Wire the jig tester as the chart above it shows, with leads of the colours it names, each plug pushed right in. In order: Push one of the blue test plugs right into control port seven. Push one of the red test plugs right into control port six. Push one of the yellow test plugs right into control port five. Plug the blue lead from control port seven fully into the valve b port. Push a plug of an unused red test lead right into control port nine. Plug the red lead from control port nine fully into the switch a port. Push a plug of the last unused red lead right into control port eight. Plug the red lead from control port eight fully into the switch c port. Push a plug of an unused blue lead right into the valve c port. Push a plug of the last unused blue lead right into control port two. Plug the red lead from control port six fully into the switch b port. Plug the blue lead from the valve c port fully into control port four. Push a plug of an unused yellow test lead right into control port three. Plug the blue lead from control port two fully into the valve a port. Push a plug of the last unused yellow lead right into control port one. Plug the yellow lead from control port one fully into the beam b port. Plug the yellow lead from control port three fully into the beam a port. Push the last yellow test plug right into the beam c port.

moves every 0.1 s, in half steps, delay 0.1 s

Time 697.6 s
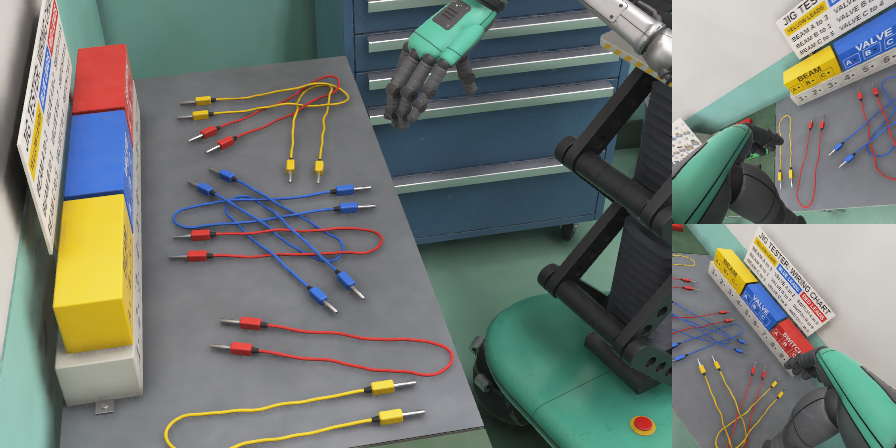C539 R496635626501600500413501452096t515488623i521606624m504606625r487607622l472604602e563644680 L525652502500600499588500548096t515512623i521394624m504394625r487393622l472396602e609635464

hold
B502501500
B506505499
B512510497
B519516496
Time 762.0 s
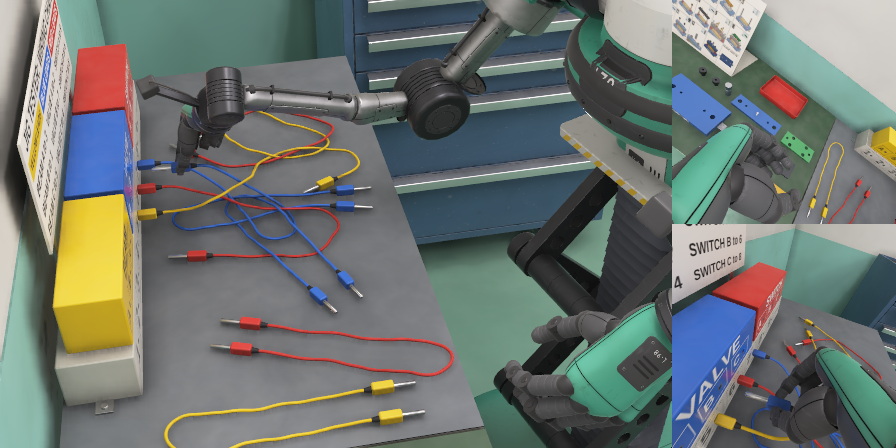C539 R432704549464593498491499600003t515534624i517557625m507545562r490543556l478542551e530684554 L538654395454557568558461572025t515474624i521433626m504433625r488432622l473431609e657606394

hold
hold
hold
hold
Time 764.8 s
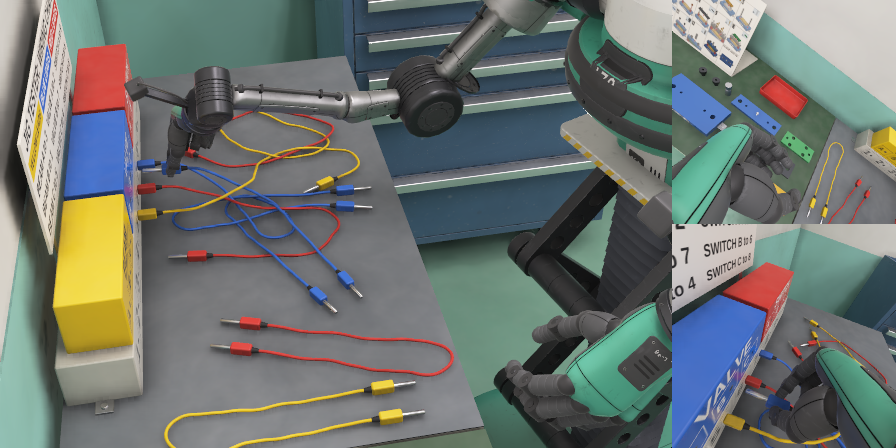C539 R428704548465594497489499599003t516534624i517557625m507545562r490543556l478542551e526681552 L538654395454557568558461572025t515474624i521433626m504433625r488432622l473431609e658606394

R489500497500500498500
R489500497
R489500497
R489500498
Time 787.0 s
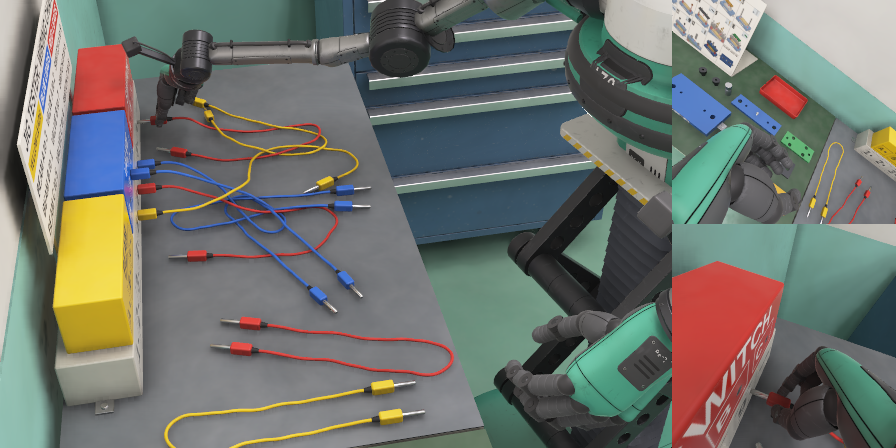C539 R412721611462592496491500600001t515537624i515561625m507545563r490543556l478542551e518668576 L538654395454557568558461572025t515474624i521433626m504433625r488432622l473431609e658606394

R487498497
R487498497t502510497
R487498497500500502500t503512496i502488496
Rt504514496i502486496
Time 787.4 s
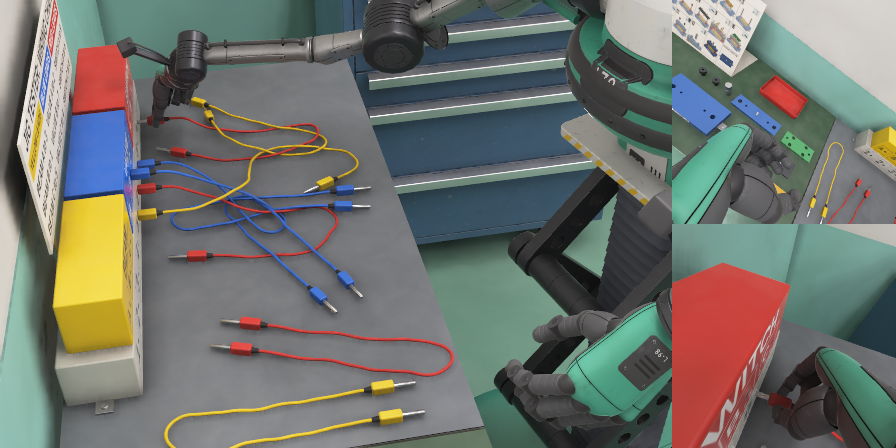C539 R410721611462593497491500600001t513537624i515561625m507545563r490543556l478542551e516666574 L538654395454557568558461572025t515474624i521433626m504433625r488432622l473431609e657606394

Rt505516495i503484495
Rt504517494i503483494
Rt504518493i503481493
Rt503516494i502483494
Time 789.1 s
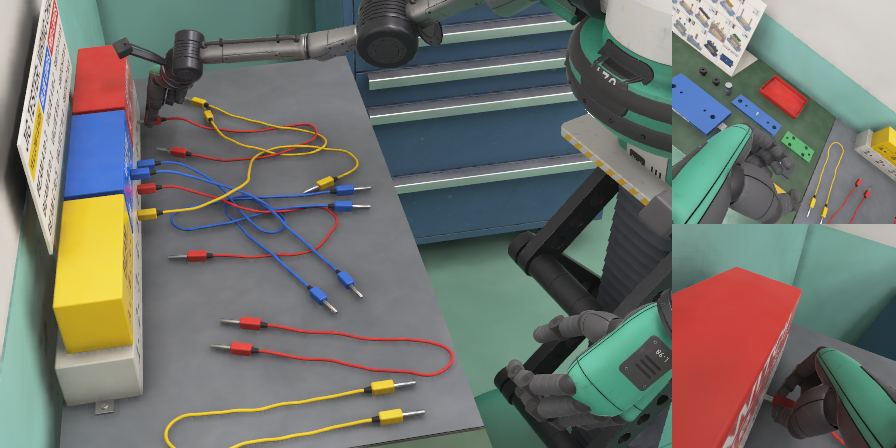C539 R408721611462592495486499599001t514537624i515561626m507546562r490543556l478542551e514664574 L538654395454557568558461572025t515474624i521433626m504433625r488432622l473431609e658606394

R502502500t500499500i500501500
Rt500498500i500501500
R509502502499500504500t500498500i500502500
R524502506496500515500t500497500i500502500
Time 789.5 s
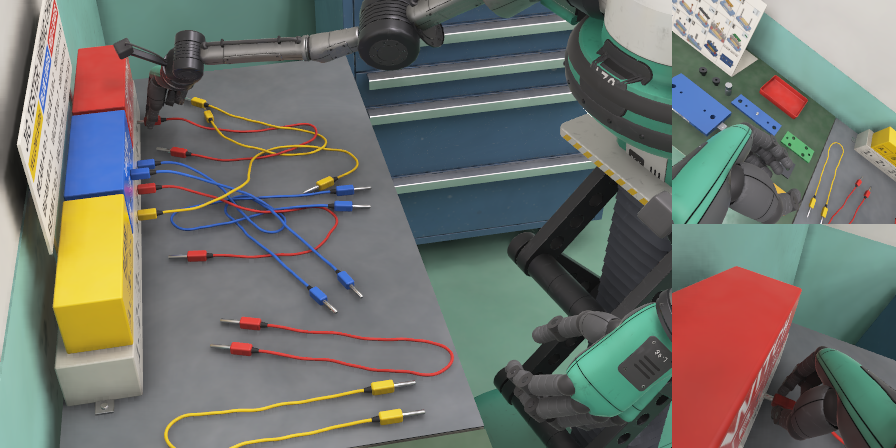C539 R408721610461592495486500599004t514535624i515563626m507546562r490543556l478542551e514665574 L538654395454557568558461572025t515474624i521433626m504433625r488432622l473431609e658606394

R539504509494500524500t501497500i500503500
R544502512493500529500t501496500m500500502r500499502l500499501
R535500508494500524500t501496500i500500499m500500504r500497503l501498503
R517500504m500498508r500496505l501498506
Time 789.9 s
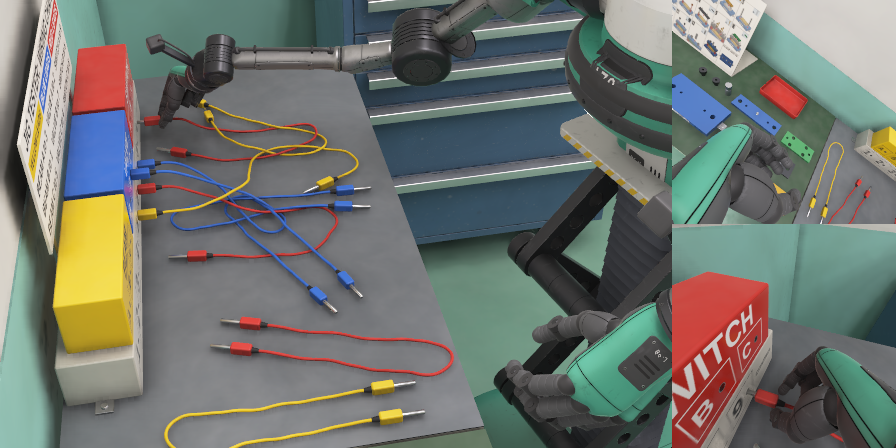C539 R414721612447584492486501599009t514532624i515566626m507546563r490543557l478542552e527676580 L538654395454557568558461572025t515474624i521433626m504433625r488432622l473431609e658606394

R504500501499500504500m500499505r500499506l500499504
Ri500499500m499499507r500500505
Rt501505500i500496500m499500506r500501505l500499504
hold
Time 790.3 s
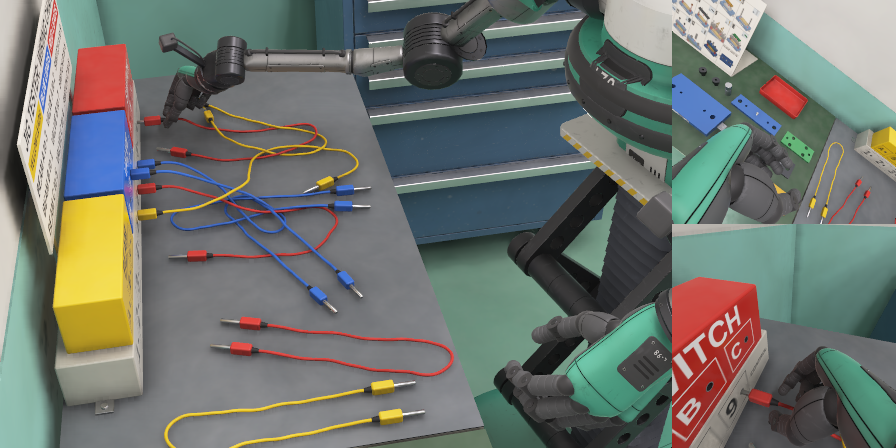C539 R415721612444582491486501599009t515530624i515564625m506544572r490540564l478540557e532679582 L538654395454557568558461572025t515474624i521433626m504433625r488432622l473431609e658606394

Ri500496500r500500502
Rt500504500i500496500l501500501
Rt500504500i500496500
Rt500504500i501496500
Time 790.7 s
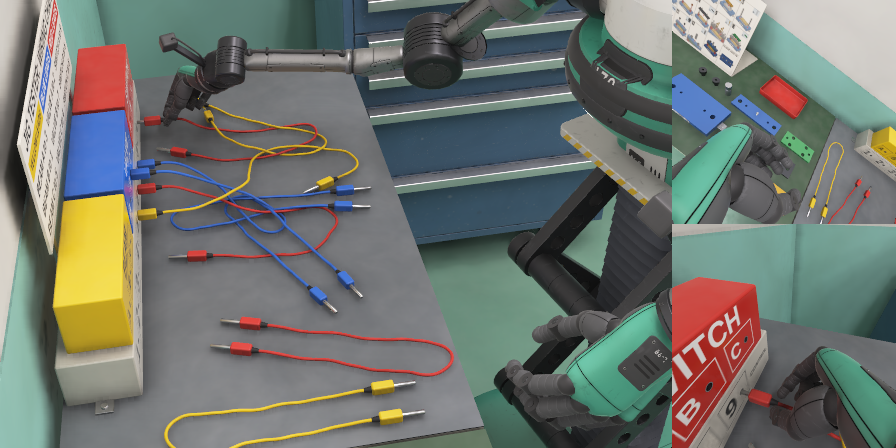C539 R415721612444582491486501599001t515535624i516560625m506544574r490540566l479539560e532679582 L538654395454557568558461572025t515474624i521433626m504433625r488432622l473431609e658606394

Rt500504500i501496500
Rt500504500i501496500
Ri500496500
Rt500504499i500497499
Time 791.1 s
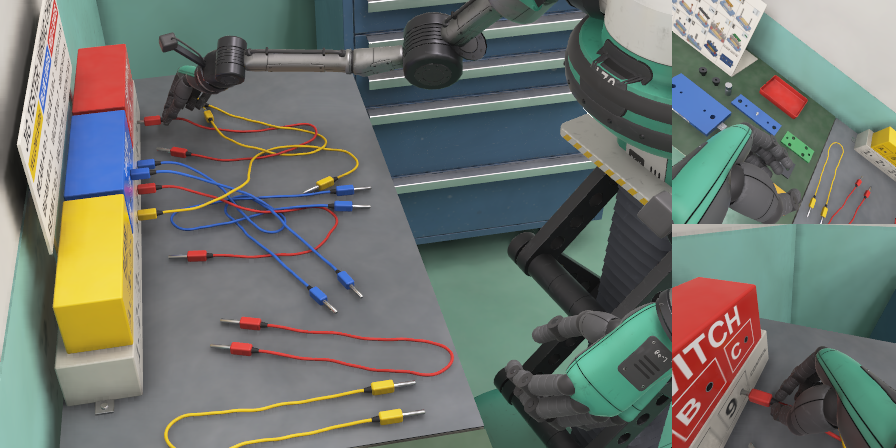C539 R415721612444582491486501599000t515539625i517556626m506544574r490540566l479539560e532679582 L538654395454557568558461572025t515474624i521433626m504433625r488432622l473431609e658606394

Rt501509497i501491497m500500498r500500498l500500498
Rm500500497r500500497
Rl500500497
R496500499t500509497m500500497r500500497
R491500498m500500497l500501498
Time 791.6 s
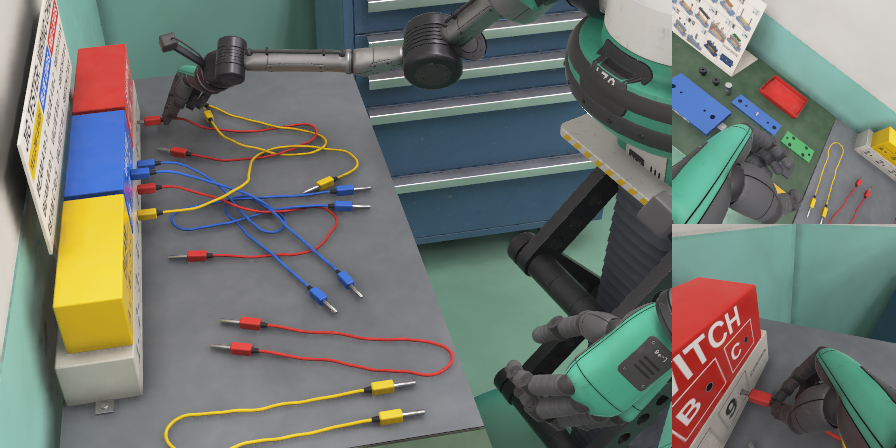C539 R415721612444582491486501599000t515540625i516555626m506544572r490540564l479539558e532679582 L538654395454557568558461572025t515474624i521433626m504433625r488432622l473431609e658606394

R487500497r500501498
R485500497
R483500496
R483500496
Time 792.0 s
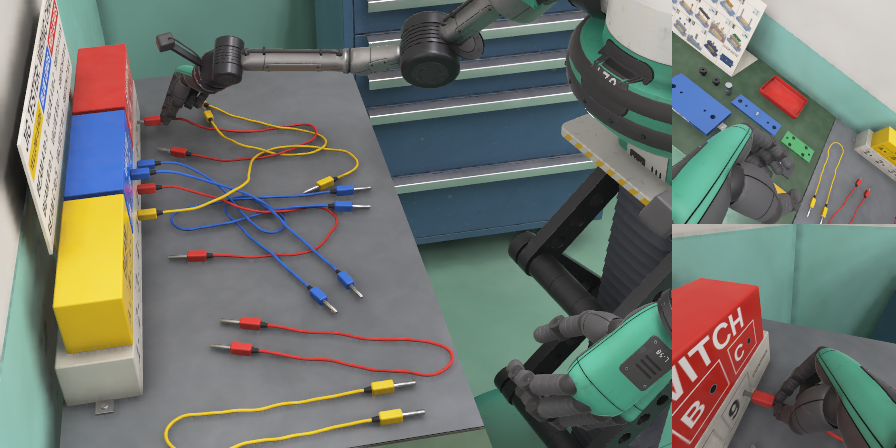C539 R414721612444583491486501599000t512540624i516555625m506544569r490541561l478540556e530678581 L538654395454557568558461572025t515474624i521433626m504433625r488432622l473431609e657606394

R478502495
R474502494
R471500493
R469500491
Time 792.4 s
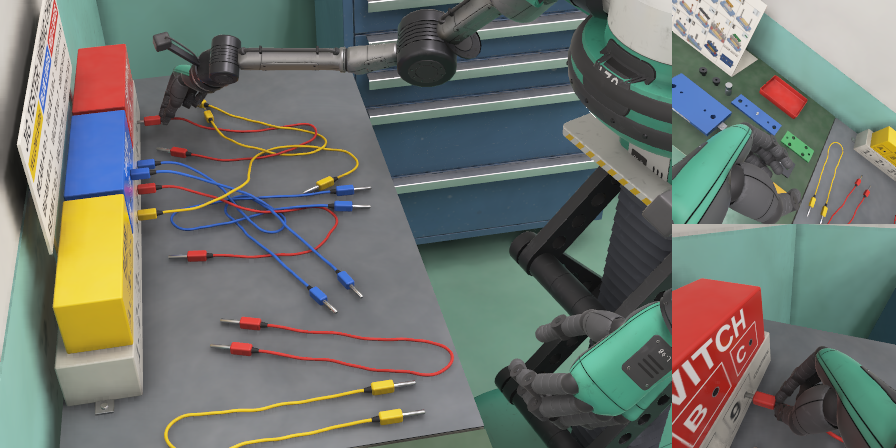C539 R414721612445583492487501599000t510540624i516554625m506544569r490541561l478540556e529677580 L539654395454557568558461572025t515474624i521433626m504433625r488432622l473431609e657606394

R465500492
R463502491
hold
hold
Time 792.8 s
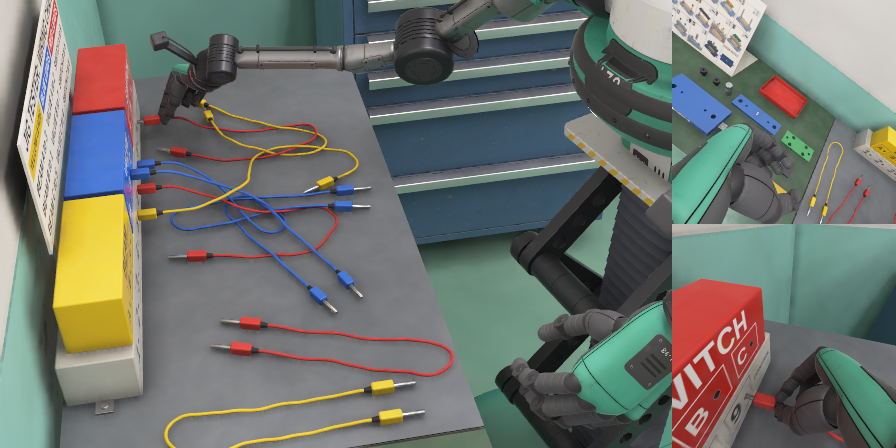C539 R413720612446584492488501599000t510539624i516554625m506544569r490541561l478540556e527676580 L539654395454557568558461572025t515474624i521433626m504433625r488432622l473431609e657606394

hold
hold
hold
R493502496m500500499l500500499
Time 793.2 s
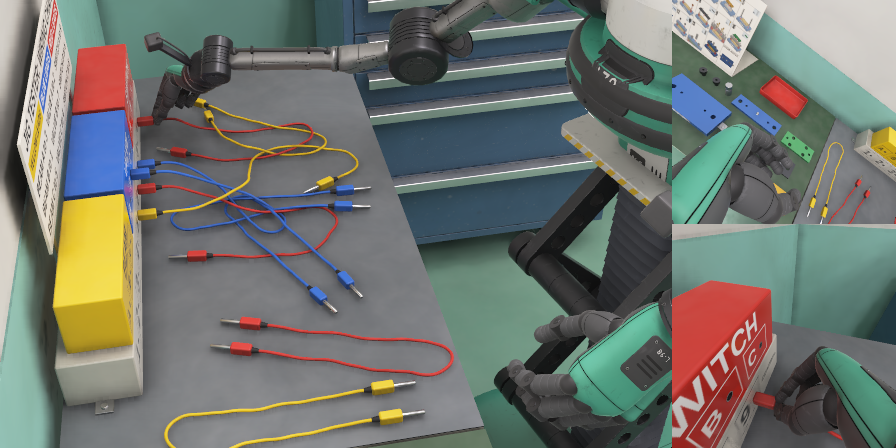C539 R411720611445583492487501599000t512540624i516554625m506544569r490541561l478540556e526675579 L539654395454557568558461572025t515474624i521433626m504433625r488432622l473431609e657606394

R502502500500500500500t504504499i501497499m501500500l501500500
R504504499t503495500i499505500m500500502r500500502l500500502
R506500499t502488500i499512500r500499505l500499504
R518482498498502500500t502487500i499513500m500500502l500499504e521510518
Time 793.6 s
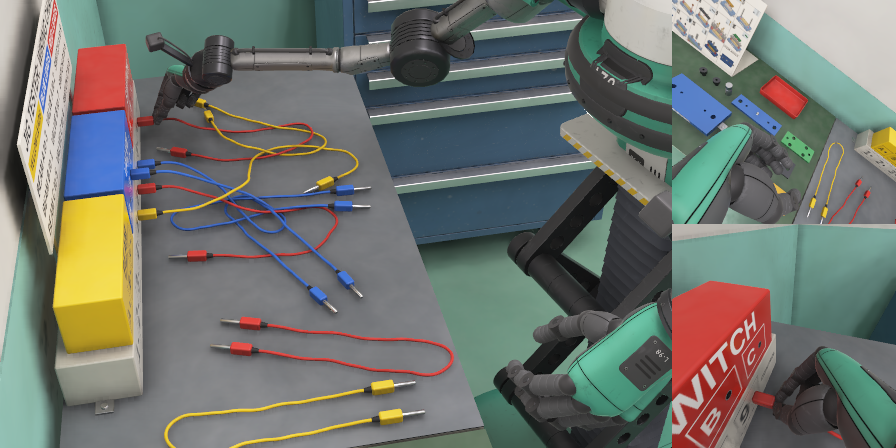C539 R411720611445583492487501599000t514539624i516555625m506544569r490541561l479540556e527676580 L538654395454557568558461572025t515474624i521433626m504433625r488432622l473431609e658606394

R532464496498506500500i499511500m500500502e532516521
R542460479500516500500t500495500i499504500m500500502e532522505
R545470458498530500500t500499500m500500502e523524478
R545484438498538500500i500499500m500500502e511524460
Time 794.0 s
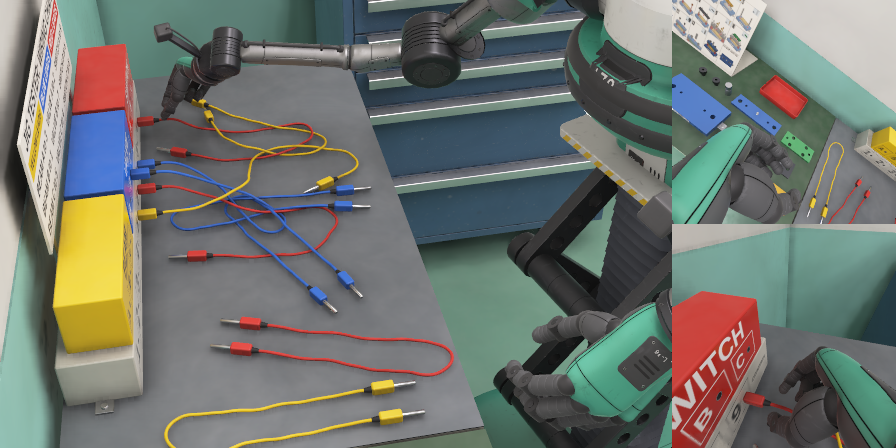C539 R417715610444583494492502600014t515527624i515568625m506544572r490540566l479539560e532679582 L538654395454557568558461572025t515474624i521433626m504433625r488432622l473431609e658606394

R539498431498540500500
R529518433498540500500
R521534443498538500500
R508548463500528500500
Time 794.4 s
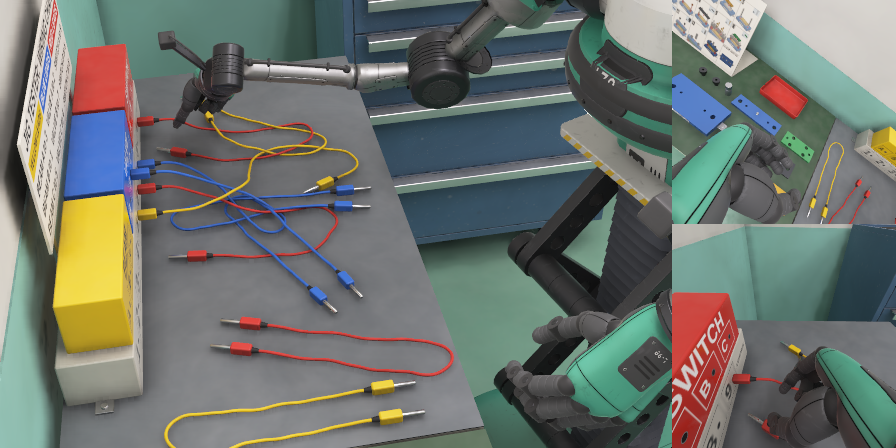C539 R425714598444583508518503598014t515527624i515567625m506544574r490540566l479539560e533683573 L538654395454557568558461572025t515474624i521433626m504433625r488432622l473431609e658606394

R494548485500518500500
R491532498
hold
hold
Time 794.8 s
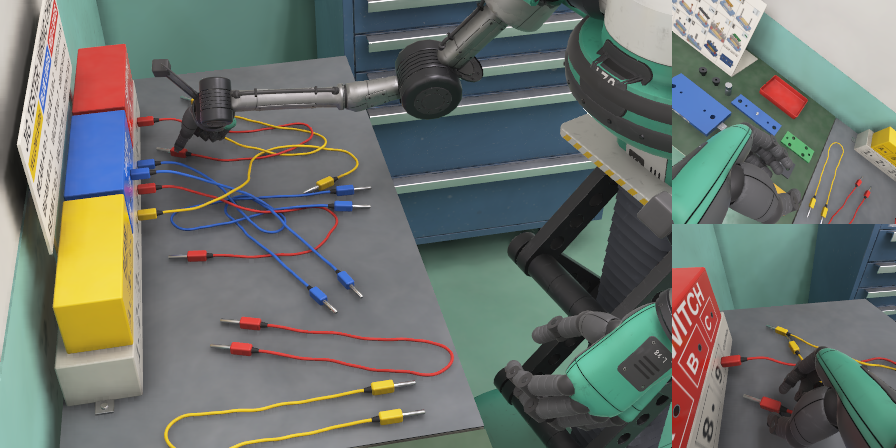C539 R425723594446582516533503594014t515527624i515567625m506544574r490540566l479539560e529682566 L538654395454557568558461572025t515474624i521433626m504433625r488432622l473431609e657606394

R502498500
hold
R497504505
R489508513500500498500
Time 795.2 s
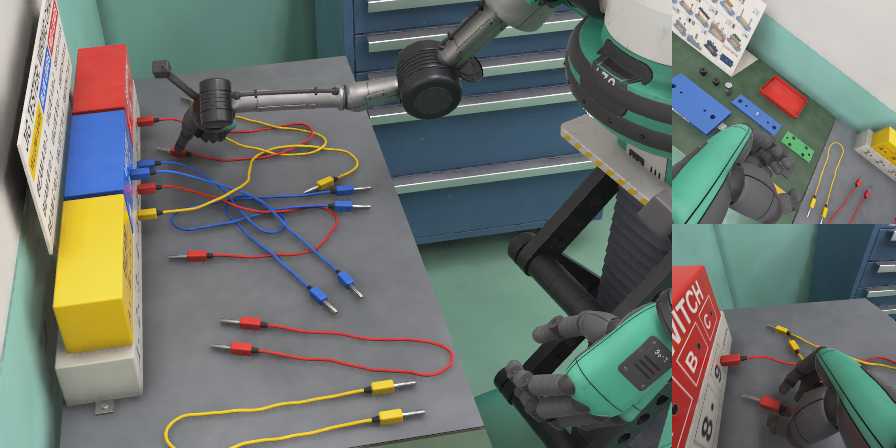C539 R425723593446582516533503594014t515527624i515567625m506544574r490540566l479539560e529682566 L538654395454557568558461572025t515474624i521433626m504433625r488432622l473431609e658606394

R485512516
R486518512
R489522505
R492518502
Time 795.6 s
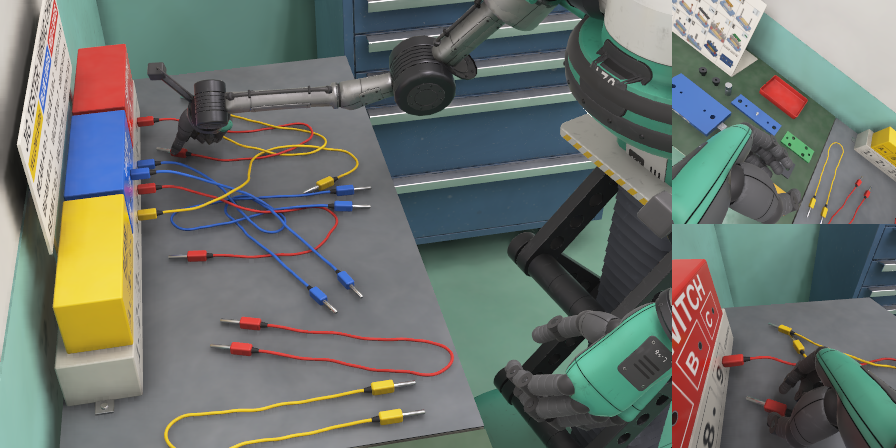C539 R423726596446583516533503594014t515527624i515567625m506544574r490540566l479539560e526680566 L538654395454557568558461572025t515474624i521433626m504433625r488432622l473431609e657606394

R496512501
R500506500
R500504500
hold
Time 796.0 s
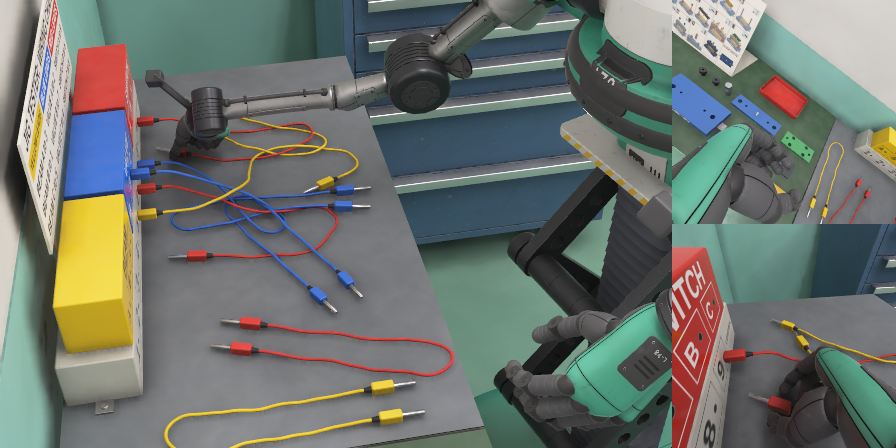C539 R422729596446583516533503594014t515527624i515567625m506544574r490540566l479539560e525679565 L538654395454557568558461572025t515474624i521433626m504433625r488432622l473431609e658606394

Rt500504500i500496500
hold
Rt500504500i500496500
Rt499504500i500496500
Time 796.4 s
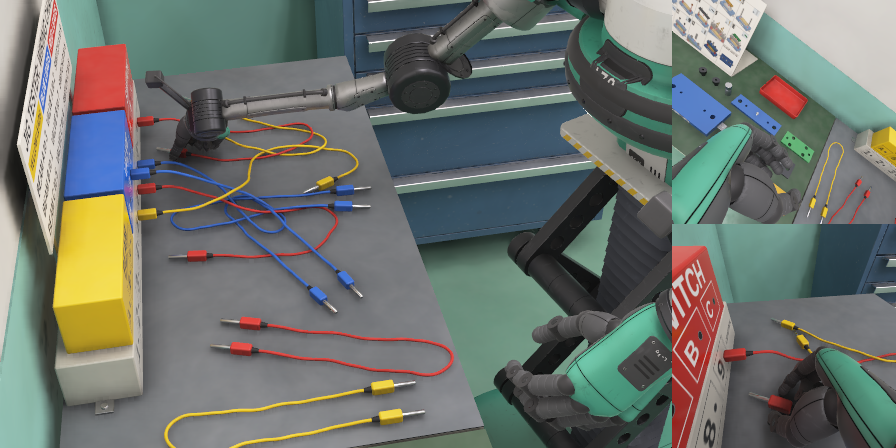C539 R422729596446583516533503594010t515530624i515565625m506544574r490540566l479539560e524679565 L538654395454557568558461572025t515474624i521433626m504433625r488432622l473431609e658606394

Ri500496500
Rt500504500i501495500
Rt500504500i500495500
Rt501500500i500499500
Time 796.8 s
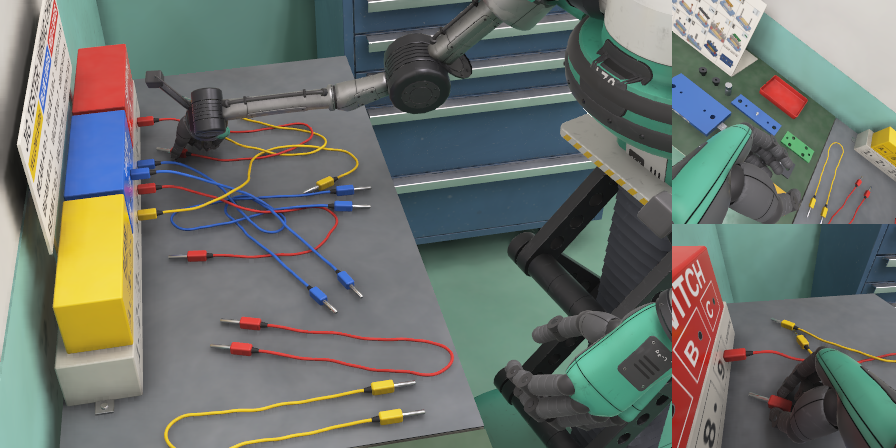C539 R422729596446583516533503594004t515533624i516561626m506544574r490540566l479539560e524679565 L538654395454557568558461572025t515474624i521433626m504433625r488432622l473431609e658606394

Rt501506498i501494498m500500499r500500499l500500499
Rt501512496i502488495m500500497r500500497l501500497
Rt502517494i503484494
Rm500500497r500500497
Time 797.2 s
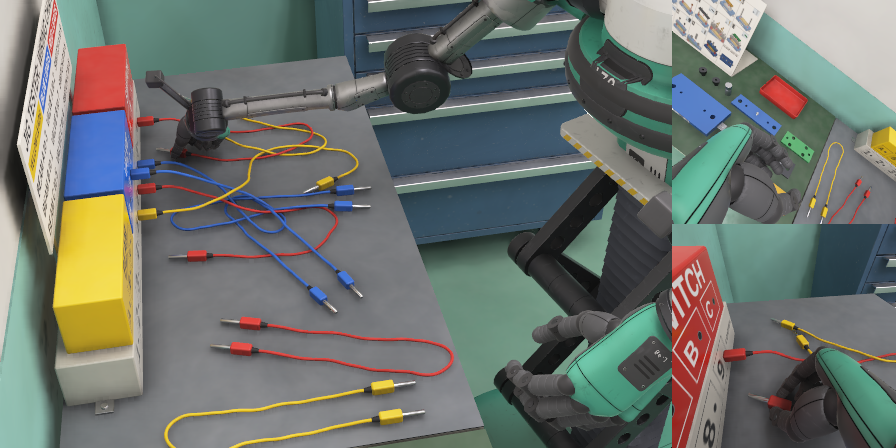C539 R422729596446583516533503594002t515534624i516559625m506544573r490540565l479539559e524679565 L538654395454557568558461572025t515474624i521433626m504433625r488432622l473431609e658606394

Rt502517494i503485494m500500497r500500497l501500497
Ri502484494m500500497
Rm500500497r500500497
Rm500500497r500500497l500500498
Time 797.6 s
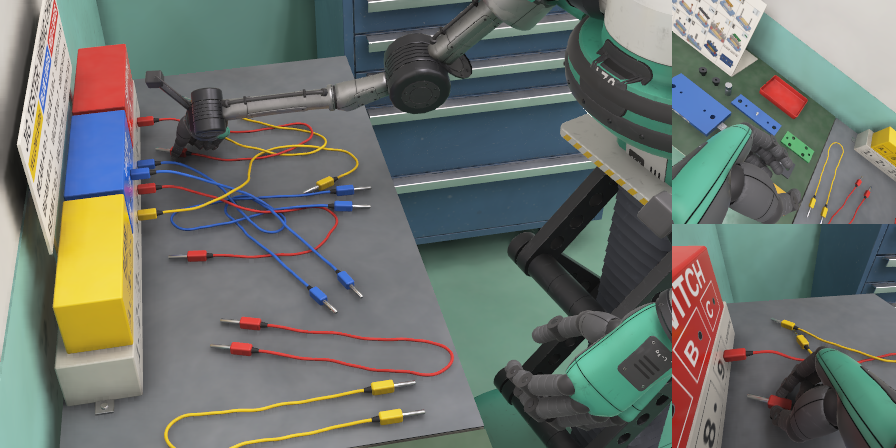C539 R422729596446583516533503594001t515535624i517558625m506544569r490540561l479539555e524679565 L538654395454557568558461572025t515474624i521433626m504433625r488432622l473431609e658606394

hold
R504496499m500500497r500501497l500501498
R515480503
R526462506500496500500
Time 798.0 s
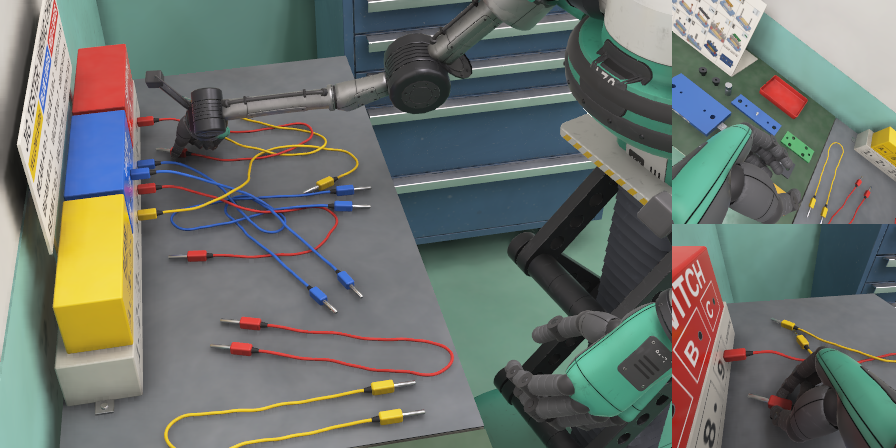C539 R422729596446583516533503594002t515535624i516558625m507544566r491540558l479539553e525679565 L538654395454557568558461572025t515474624i521433626m504433625r488432622l473431609e658606394

R531446507500484500500m500500497r499501499l500501499
R527442502502472500500
R517440492502464500500e548516546
R504442483502462500500r500501499l500501499e533506541
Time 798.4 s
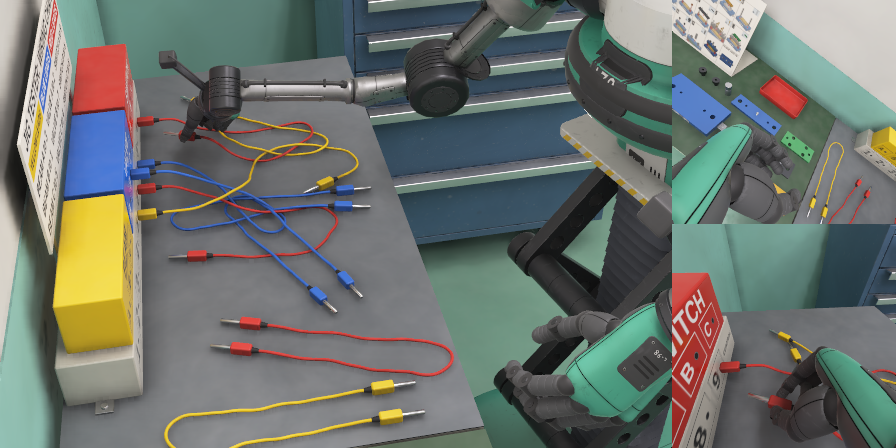C539 R427719596445583510523503597002t515535624i516558625m507545563r490541557l479541552e534684571 L538654395454557568558461572025t515474624i521433626m504433625r488432622l473431609e657606394

R490444476502462501500e518500533
R483450471502464500500e506496523
R473458474502472500500
R470468478502482500500
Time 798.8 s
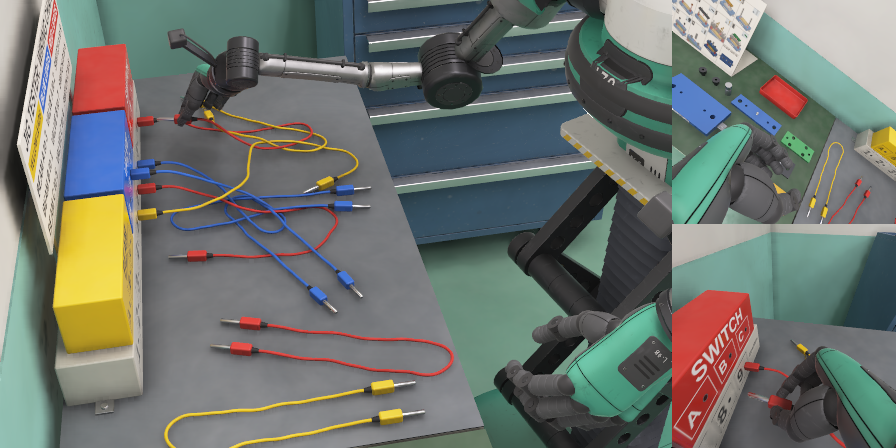C539 R425707590444583495494501600002t515535624i516558625m507545562r490542556l478542551e538684578 L538654395454557568558461572025t515474624i521433626m504433625r488432622l473431609e658606394

R480482486
R492492494500496500500
hold
hold
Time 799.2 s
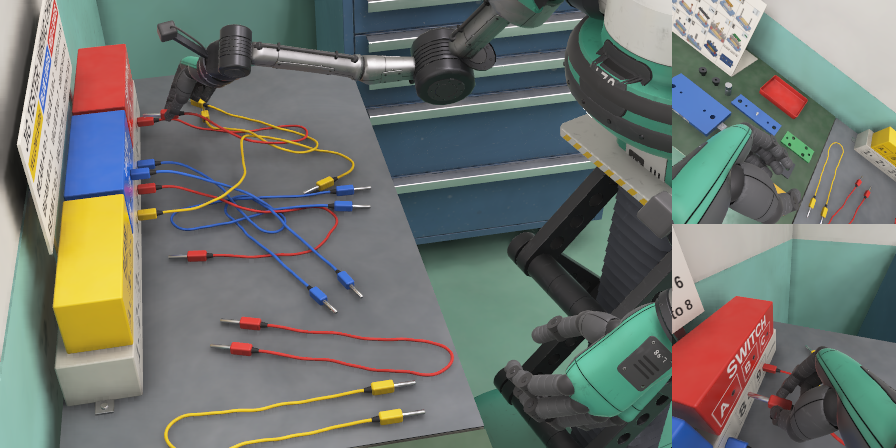C539 R422704588445583493488501599002t515535624i516558625m507545562r490542556l478542551e536683578 L538654395454557568558461572025t515474624i521433626m504433625r488432622l473431609e657606394

hold
R498500500
R493500498500498498500
R489500497501498496500
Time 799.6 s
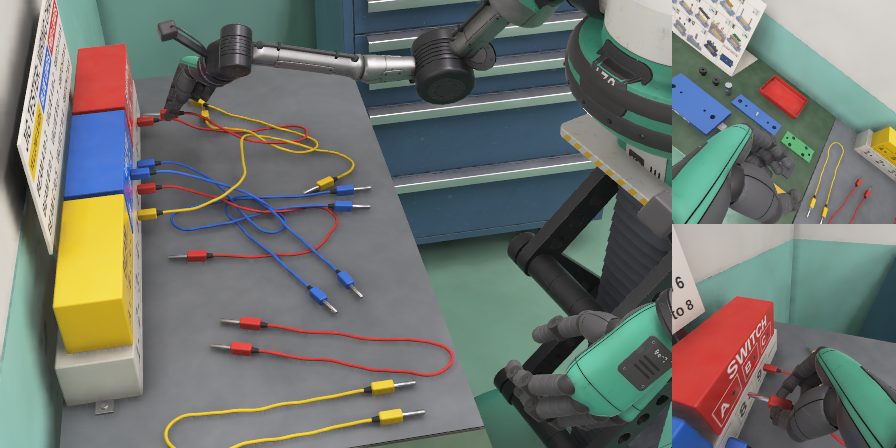C539 R422704588445583493488501599002t515535624i516558625m507545562r490542556l478542551e536683578 L538654395454557568558461572025t515474624i521433626m504433625r488432622l473431609e658606394

R487498497501496494500
R487500497501496494500
R487498497501496496500
R489500497
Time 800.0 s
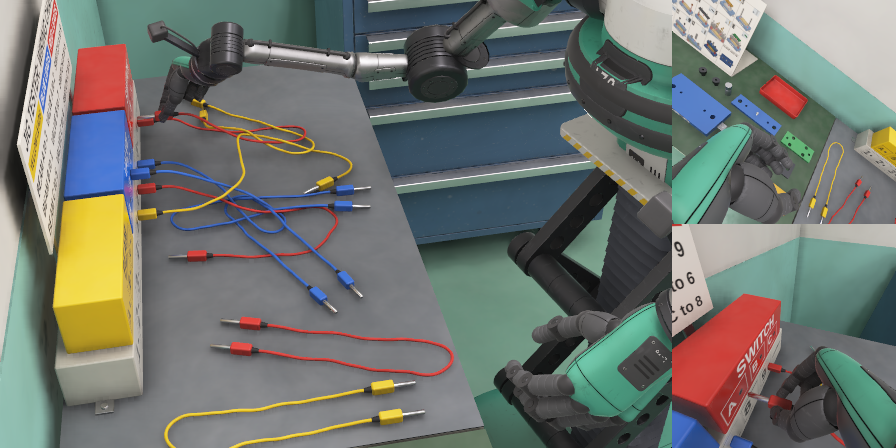C539 R419704587448585492485501599002t515535624i516558625m507545562r490542556l478542551e533682577 L538654395454557568558461572025t515474624i521433626m504433625r488432622l473431609e657606394

R489498498
R489500498
R489500498
R491500498
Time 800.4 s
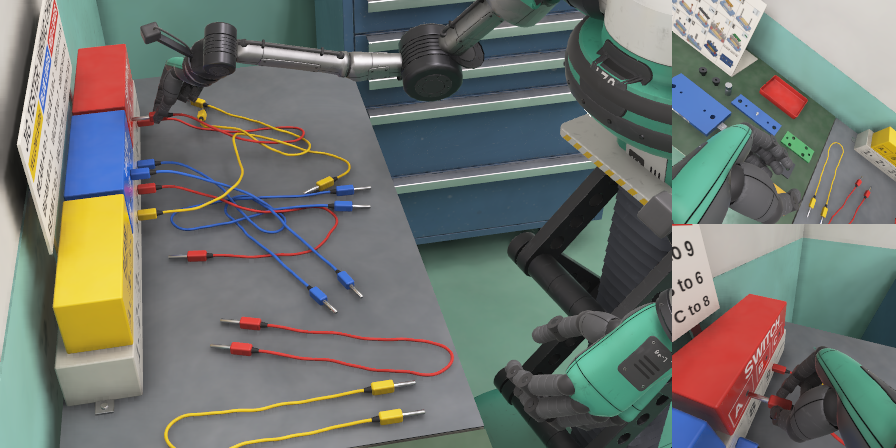C539 R417704587449586492485500599002t515535624i516558625m507545562r490542556l478542551e531680576 L538654395454557568558461572025t515474624i521433626m504433625r488432622l473431609e658606394

R493498498
R493498498
R491500498
R489500498
